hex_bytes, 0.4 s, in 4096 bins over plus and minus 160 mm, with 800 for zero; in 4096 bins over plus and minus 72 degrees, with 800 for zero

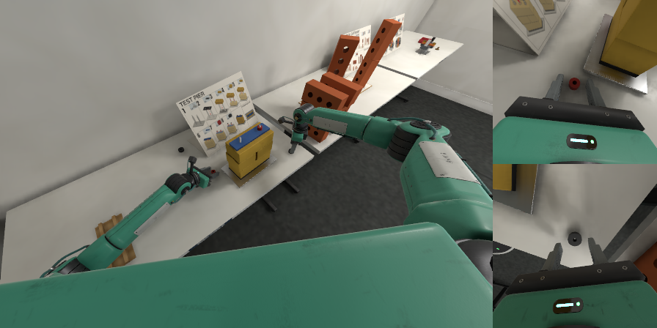R 247 646 592, 0 100 0, 27 0 96, 52. L -167 674 453, 46 57 68, 83 1 -56, 46. Base. Camera 692, 0 80 60, 100 0 0

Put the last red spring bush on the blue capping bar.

8008008008008008008627ED80281580080080095D800800800
